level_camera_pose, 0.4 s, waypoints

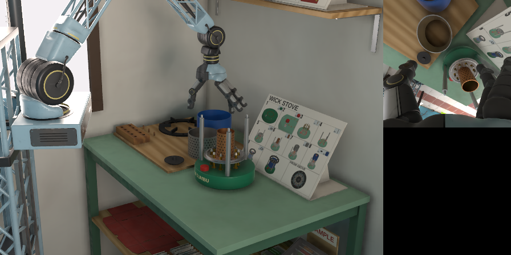R 80 673 2084, 2 100 0, 93 -1 -36, 145, tips 0 -85 176, 30 125 157, 0 84 178, -30 125 157. Base. Camera 1717, 0 34 94, 100 -1 0
R520668771502600500593499464145t500500500i500500500m500500500r500500500 B500500500

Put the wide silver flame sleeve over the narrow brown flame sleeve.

R514686787501600500590499457148t500498499i500501500
